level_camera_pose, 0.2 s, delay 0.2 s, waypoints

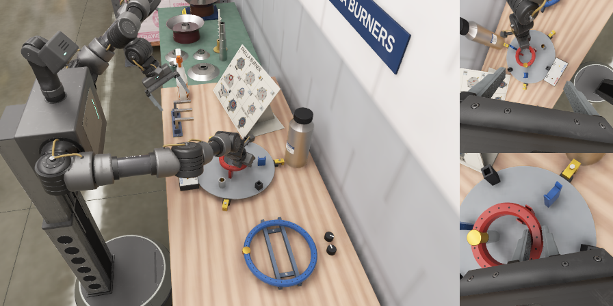R 56 1161 1087, 24 87 44, 87 1 -50, 22. L -221 811 1092, 48 87 -14, -83 40 -39, 110. Base. Camera 2138, -1 71 70, 100 1 0
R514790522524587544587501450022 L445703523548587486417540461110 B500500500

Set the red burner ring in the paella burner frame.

R514791522525587544586501449000
